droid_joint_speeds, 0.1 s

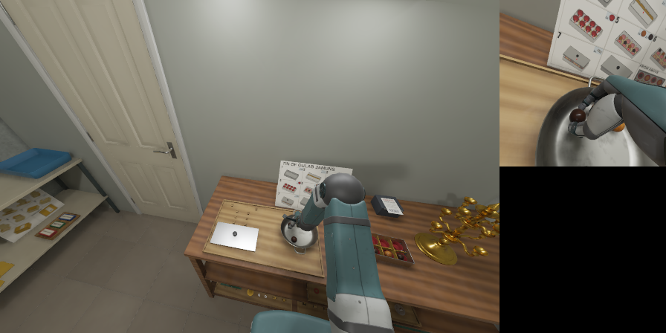R joints -5 55 110 -20 30, 599 74 37, 1 30 -95, 94 -32 -10, 16, tips 15 24 124, 15 67 125, 6 44 74. Torso joints 747. Base. Camera 24 191 890, 76 16 -63, 21 -98 0

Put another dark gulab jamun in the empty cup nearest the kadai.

[0.00, 0.00, 0.00, 0.00, 0.00, 0.99, 0.000, 0.000, 0.000, 0.000, 0.000, 0.000, 0.004, -0.001, -0.017, 0.000, 0.000, 0.000, 0.00]
